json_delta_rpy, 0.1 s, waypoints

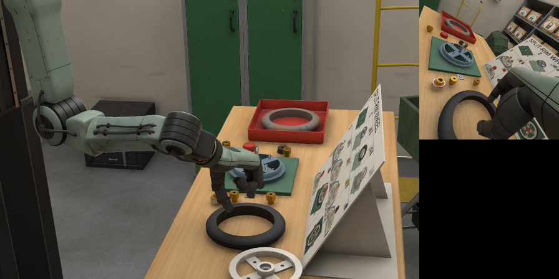R 499 93 85, 6 13 -99, 44 89 15, 26, tips 19 25 149, 19 88 150, 8 52 89, -13 49 80. Camera 1049 -1081 804, -42 81 -41, 89 45 -5

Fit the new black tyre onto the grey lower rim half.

{"arm": {"position": {"x": 3.1, "y": -25.5, "z": -8.7}, "rotation": {"roll": -0.6, "pitch": 0.3, "yaw": 4.3}, "thumb": {"thumb_x": 0.1, "thumb_y": 0.5, "thumb_z": 0.2}, "index": {"index_x": 0.3, "index_y": 0.0, "index_z": 0.2}, "middle": {"middle_x": -0.1, "middle_y": 0.2, "middle_z": 0.3}, "ring": {"ring_x": 0.0, "ring_y": 0.0, "ring_z": -0.6}}}
